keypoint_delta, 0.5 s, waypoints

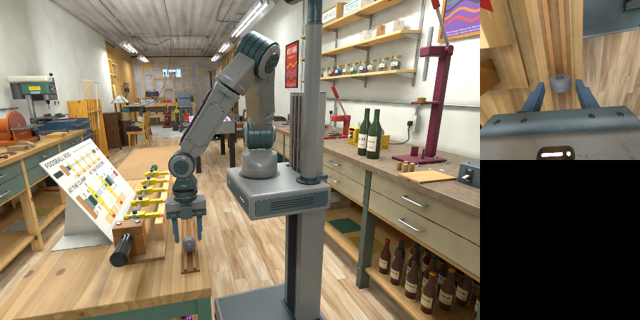R -164 414 716, -1 100 0, 98 1 20, 54. Base. Camera 457, -1 25 97, 100 3 0

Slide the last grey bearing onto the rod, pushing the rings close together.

R501519500499500499499500499
